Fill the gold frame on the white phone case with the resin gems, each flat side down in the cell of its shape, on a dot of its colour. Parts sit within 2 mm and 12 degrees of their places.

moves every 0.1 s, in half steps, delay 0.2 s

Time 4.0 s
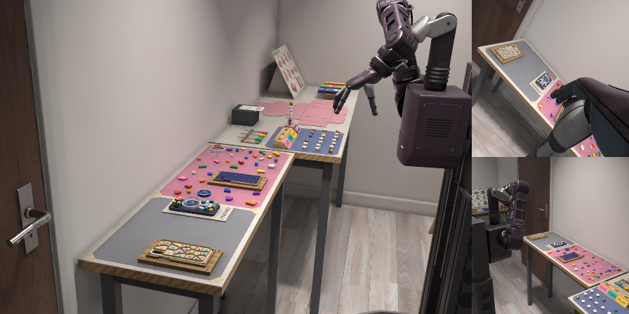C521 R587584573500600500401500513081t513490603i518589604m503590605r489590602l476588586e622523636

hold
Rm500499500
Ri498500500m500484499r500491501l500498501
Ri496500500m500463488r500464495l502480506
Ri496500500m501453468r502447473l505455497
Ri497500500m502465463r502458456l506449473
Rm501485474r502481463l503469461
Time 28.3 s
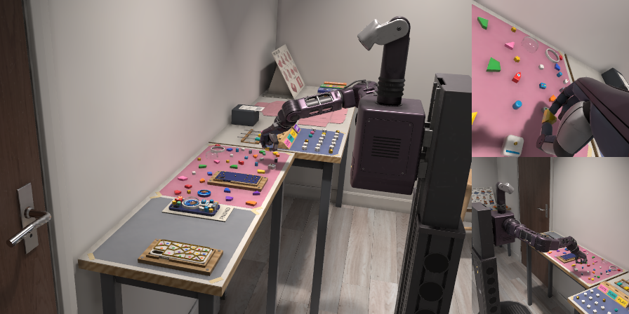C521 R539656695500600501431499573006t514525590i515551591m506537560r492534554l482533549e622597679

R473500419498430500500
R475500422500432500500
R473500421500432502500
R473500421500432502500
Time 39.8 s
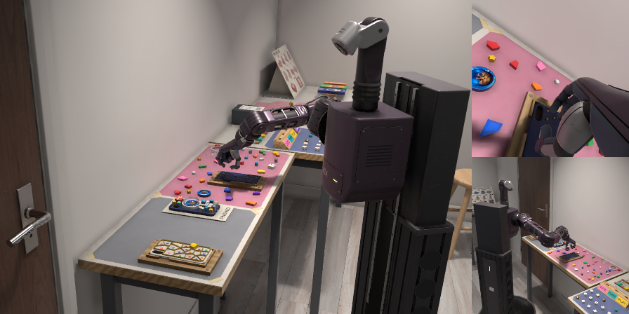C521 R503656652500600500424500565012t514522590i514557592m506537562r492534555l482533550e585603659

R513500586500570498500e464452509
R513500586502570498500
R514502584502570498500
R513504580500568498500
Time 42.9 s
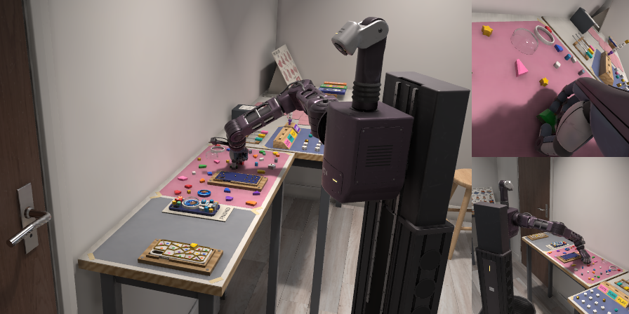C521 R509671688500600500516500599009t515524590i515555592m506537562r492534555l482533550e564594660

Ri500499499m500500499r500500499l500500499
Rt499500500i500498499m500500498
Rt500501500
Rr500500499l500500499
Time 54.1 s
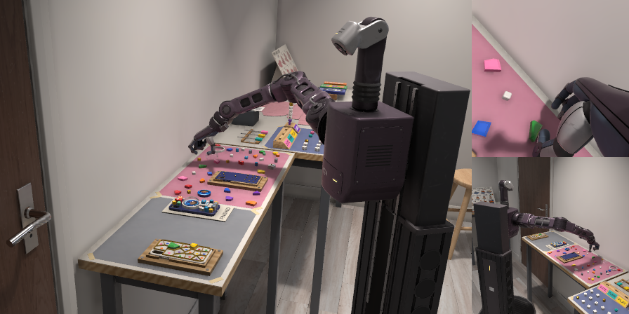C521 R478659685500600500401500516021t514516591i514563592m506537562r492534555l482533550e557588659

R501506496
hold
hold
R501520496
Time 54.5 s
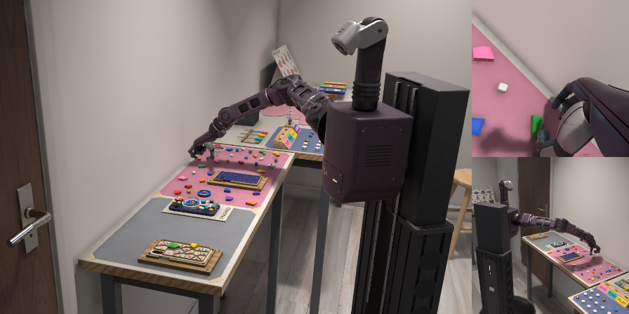C521 R478664687500600500402500520021t514516591i514563592m506537562r492534555l482533550e555590659

R501540496
R498538498
R498522498
R501508496
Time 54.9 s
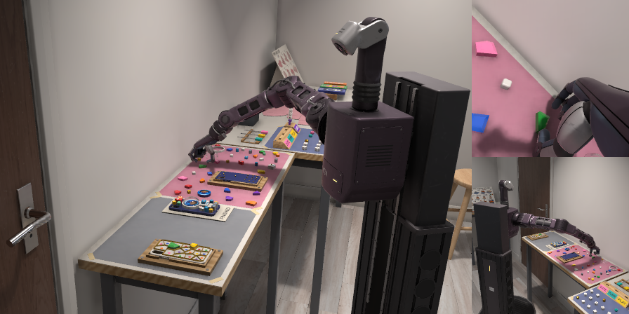C521 R478668687500600500402500520021t514516591i514563592m506537562r492534555l482533550e554592659

hold
hold
hold
Rt500505500i500495500
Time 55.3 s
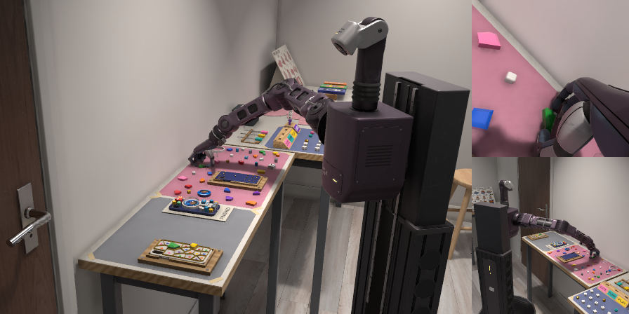C521 R478672687500600500402500520021t514516591i514563592m506537562r492534555l482533550e552593659

hold
Ri500495500
Ri501495500
Rt500498499i500499499l501500500
R500500498m500500499r500500499
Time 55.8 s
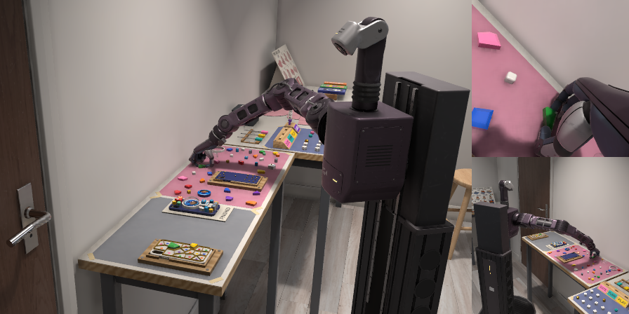C521 R478671687500600500402500520014t514520591i514558592m506537562r492534555l482533550e552593659

Rm500500498l501500499
Rt500502500i500498500r500500498l500500499
hold
hold
hold
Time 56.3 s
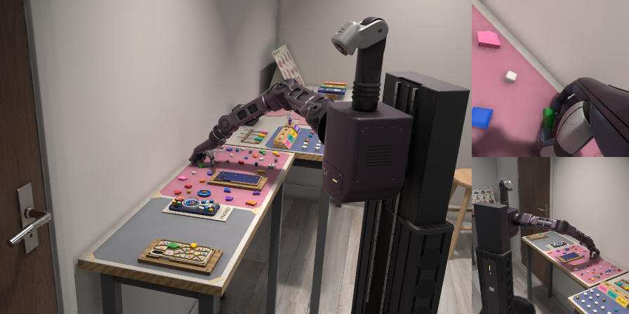C521 R478672687500600500402500520014t514520590i514557592m506537560r492534553l482533549e552593659

hold
R499478496500498500500m500500499
R500458492500496500500
R502438478500486500500
R502432460500472500500
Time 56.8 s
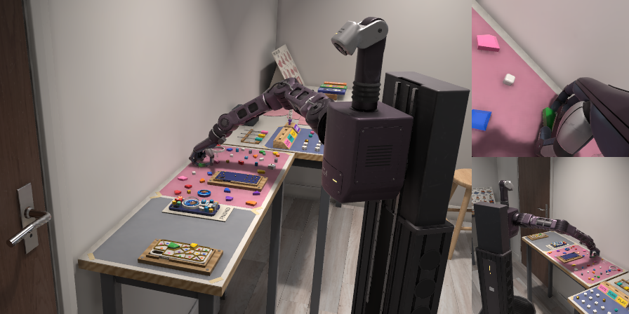C521 R478668686500600500402500519014t514520591i514557592m506537560r492534553l482533549e554591659

R501446435500454500500
R501466414498440500500
R501486402498432500500
R502496400498428500500
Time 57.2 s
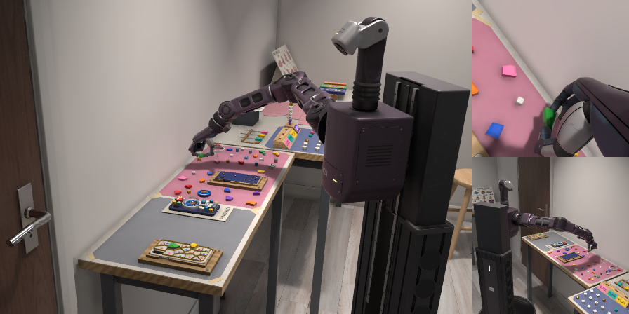C521 R478657677500600501400500494014t514520591i514557592m506537560r492534553l482533549e558587659

R502500398498426500500
R502500398500428500500
R502500398500428500500
R502500398498428500500
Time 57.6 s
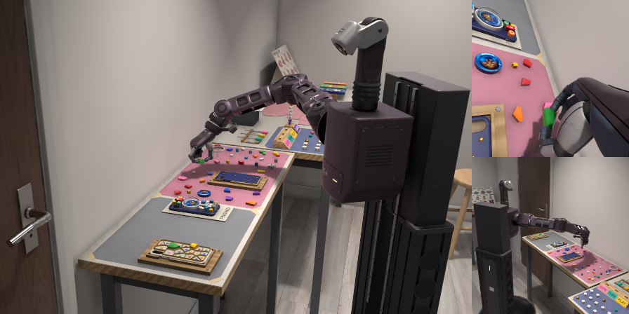C521 R479656654500600501419500441014t514520591i514557592m506537560r492534553l482533549e557589659

R502500398498428500500
R502500400498428500500
R502498400500428500500
R502498400500428500500
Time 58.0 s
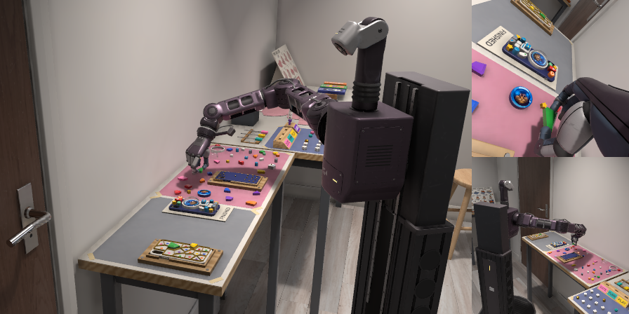C521 R479657636500600500454500411014t514520591i514557592m506537560r492534553l482533549e552593658

R504500401500428500500
R504500401500428498500
R502500400500428498500
R502500400498430500500e424512454
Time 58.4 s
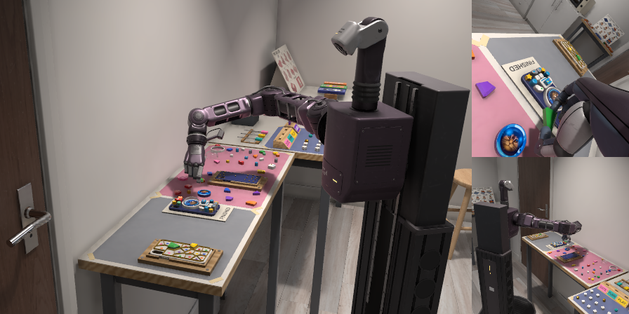C521 R480657613500600500512500401014t514520591i514557592m506537560r492534553l482533549e536600652

R502500407498434500500e422484450
R502496417500442500500e429466449
R504498442502458500500e449472459
R503498464500474500500e465478471
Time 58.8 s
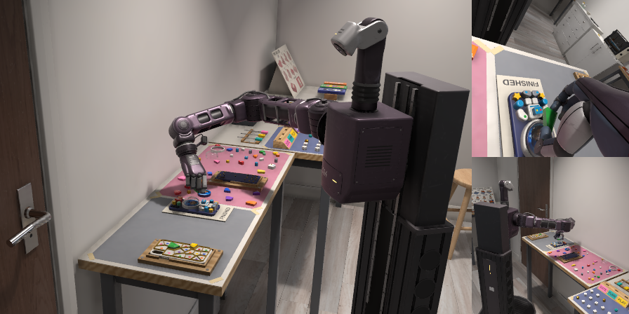C521 R480657593500600500557500418014t514520591i514557592m506537560r492534553l482533549e520599642

R503500484500488500500
hold
hold
hold
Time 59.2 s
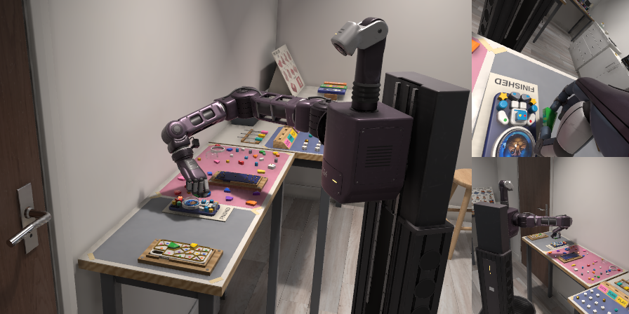C521 R480657589500600500567500425014t514520591i514557592m506537560r492534553l482533549e516596638

hold
hold
R502498498
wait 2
B500500501
B500500507
B501501520
B502502535
